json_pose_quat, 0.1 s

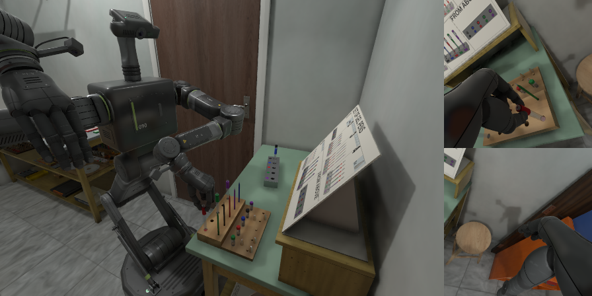R 370 -363 436, 0 0 -100, 100 0 0, 96, tips 15 -12 123, 21 106 124, 4 106 125, -13 107 122, -28 104 102. L 421 -84 132, 7 3 -100, -93 -36 -7, 1, tips 14 -34 124, 16 -56 126, 6 -44 69, -10 -40 61, -21 -40 55. Base. Camera 797 -464 589, -56 72 -42, 79 61 -2
{"right": {"position": [0.370, -0.363, 0.436], "rotation": [0.002, -0.707, -0.707, 0.000], "gripper": 0.096, "thumb": [0.015, -0.012, 0.123], "index": [0.021, 0.106, 0.124], "middle": [0.004, 0.106, 0.125], "ring": [-0.013, 0.107, 0.122], "little": [-0.028, 0.104, 0.102]}, "left": {"position": [0.421, -0.084, 0.132], "rotation": [0.030, -0.824, 0.565, -0.020], "gripper": 0.001, "thumb": [0.014, -0.034, 0.124], "index": [0.016, -0.056, 0.126], "middle": [0.006, -0.044, 0.069], "ring": [-0.010, -0.040, 0.061], "little": [-0.021, -0.040, 0.055]}, "base": [0.000, 0.000, 0.000]}

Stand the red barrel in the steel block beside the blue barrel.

{"left": {"position": [0.421, -0.083, 0.165], "gripper": 0.000, "thumb": [0.016, -0.047, 0.120], "index": [0.018, -0.044, 0.122], "middle": [0.006, -0.044, 0.066], "ring": [-0.010, -0.041, 0.058], "little": [-0.021, -0.040, 0.053]}}
